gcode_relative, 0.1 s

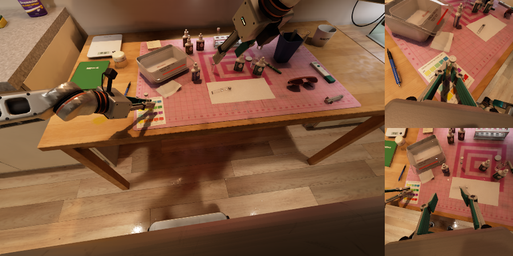R 614 -178 227, 49 19 -85, 35 -94 -1, 70. L 620 102 43, 50 -59 -64, -77 -64 0, 12. Camera 177 -9 503, 55 -7 -83, -13 -99 0

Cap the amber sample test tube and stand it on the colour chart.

T2 G91 G1 X0.0 Y-0.1 Z-1.2 A0.0 B0.0 C0.0 S0.4
